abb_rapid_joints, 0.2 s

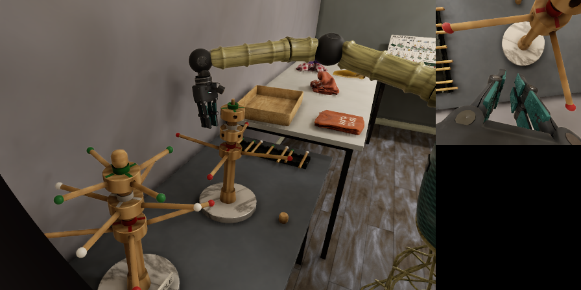R joints 101 16 74 60 -64 -91 -121, 908 -26 271, -20 6 -98, 32 95 0, 20. Torso joints 619. Camera 330 903 756, 44 -76 -47, -86 -51 2
MoveAbsJ [100.9,15.9,74.1,59.6,-63.9,-90.9,-120.6], vmax, fine, tool0;
g_MoveTo 20.4;
Set_torso [618.9];

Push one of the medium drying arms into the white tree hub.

MoveAbsJ [99.6,20.3,73.1,60.8,-62.8,-87.4,-110.4], vmax, fine, tool0;
